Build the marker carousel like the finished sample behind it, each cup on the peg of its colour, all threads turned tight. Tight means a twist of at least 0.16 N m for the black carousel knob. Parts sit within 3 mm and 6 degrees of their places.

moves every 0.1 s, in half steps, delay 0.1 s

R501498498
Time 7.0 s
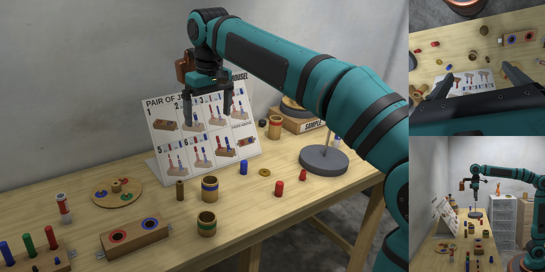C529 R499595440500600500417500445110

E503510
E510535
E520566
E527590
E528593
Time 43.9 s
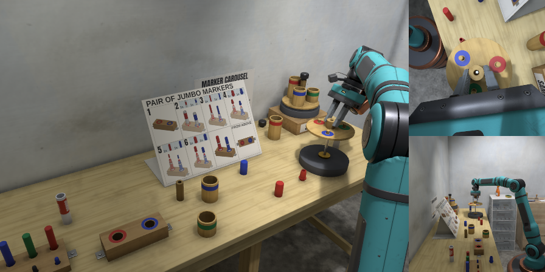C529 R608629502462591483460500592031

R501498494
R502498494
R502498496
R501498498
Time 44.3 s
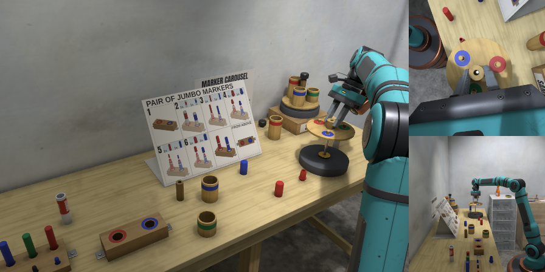C529 R608629502461591484460500592031

R498496499
R498496499
hold
hold
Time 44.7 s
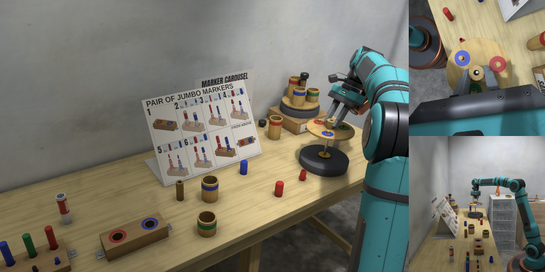C529 R608630502461591483460500592031

R499506497
R499520497
R499544497
R499566497
R499584497
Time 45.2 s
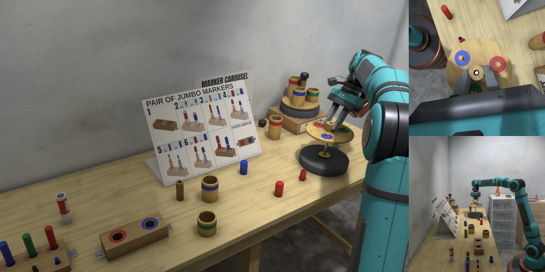C529 R608634502461591483460500592031

R499592497
R499588497
R499580497
R499558497
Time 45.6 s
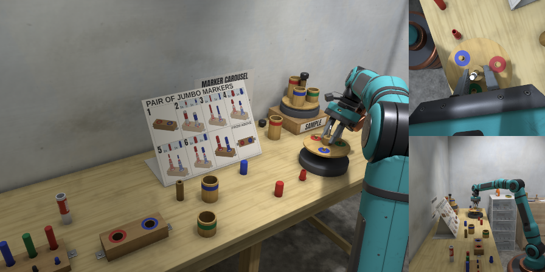C529 R608648502461591483460500592031

R499538497
R499520497
R499508497
R499502497
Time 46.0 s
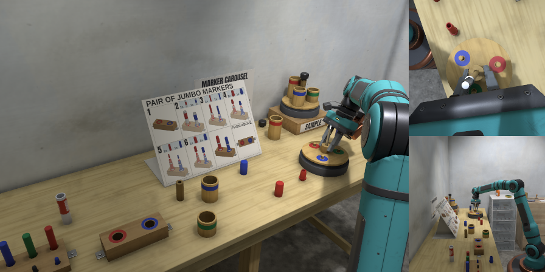C529 R608655502461591483460500592031

hold
R499498497
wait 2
R499498497500500500513
hold
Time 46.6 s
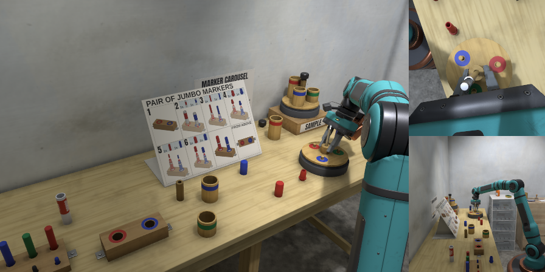C529 R608655502461591483460500592031

hold
hold
R501490498
R501476498
R499450497
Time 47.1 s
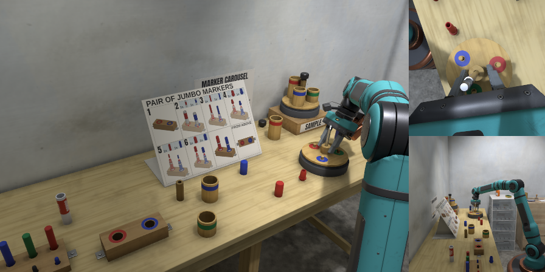C529 R608655502461591483460500592044

R495416496501500498500
R481394489502500496500
R460384481502498494500
R430396470503498493500
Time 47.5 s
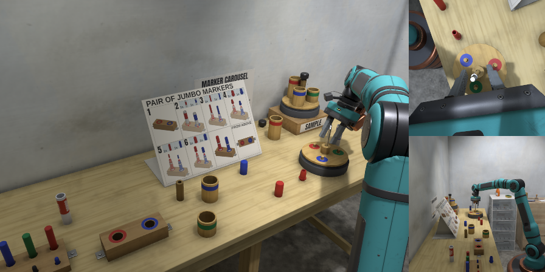C529 R607643501462591484460500592044

R404416461504500491500
R384442451505500489500
R371466446505500489500
R367486444505500489500
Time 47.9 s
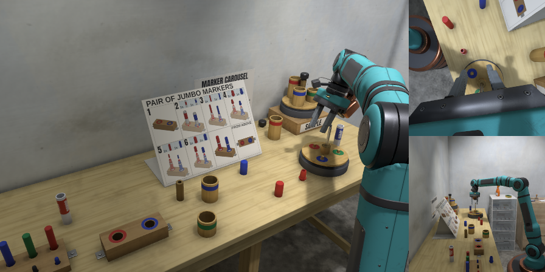C529 R592631496467593485460500592044

R365500443507500490500
R365510443507500490500
R365514443507500490500
R365516443505500489500
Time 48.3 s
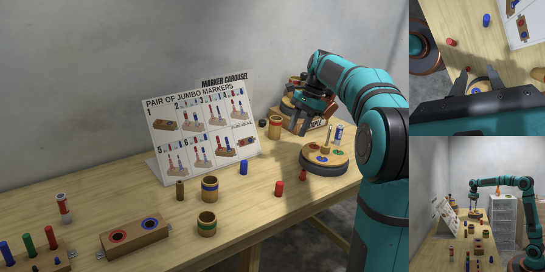C529 R571631487473596488460500592044

R365516443505500489500
R365516443505500489500
R366516446506500487500
R365516445507500488500
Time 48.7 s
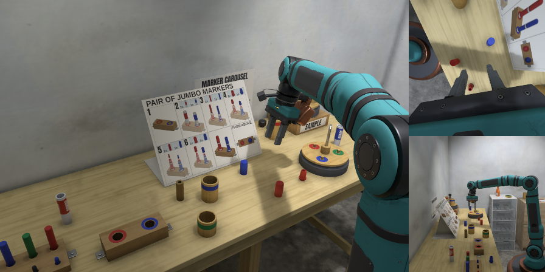C529 R550634479479597491460500592044

R365516443506500487500
R365516443507500490500
R367516444505500489500
R366518446507500490500
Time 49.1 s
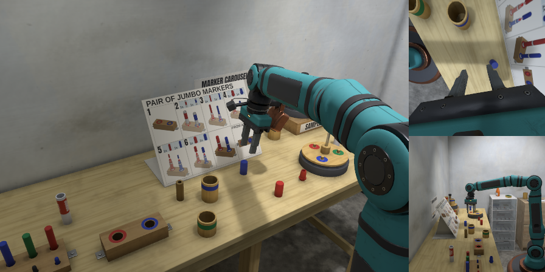C529 R530637471486599494460500592044

R365518445505500489500
R365516443504500491500
R365516443504500491500
R365516445504500491500
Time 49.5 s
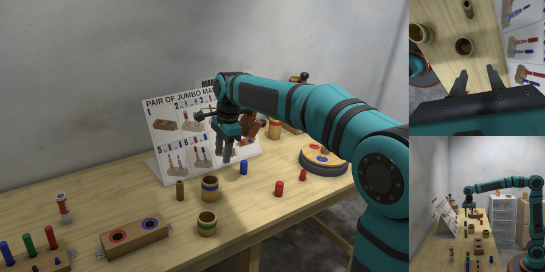C529 R509640462493600496460500592044

R366516446506500492500
R373518447503500493500
R387522453503500493500
R411524463
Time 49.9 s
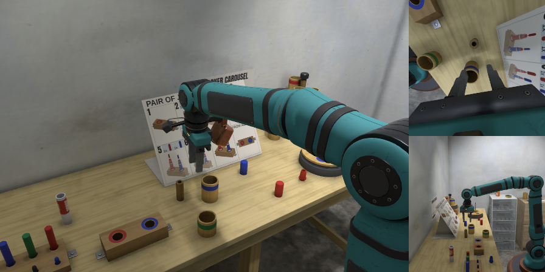C529 R488643454498600499460500592044

R442524477
R469518486
R486512492
R495506496500500500500
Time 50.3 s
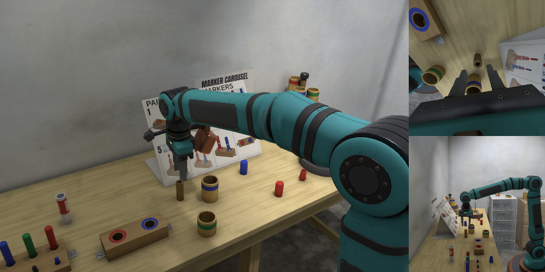C529 R478647450500600500460500592044

R499502497
R501500498
hold
hold
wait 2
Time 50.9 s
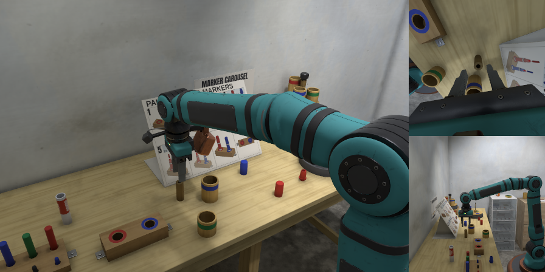C529 R478648450500600500460500592044

R503498499
R504498500
hold
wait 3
R500510500502500501497
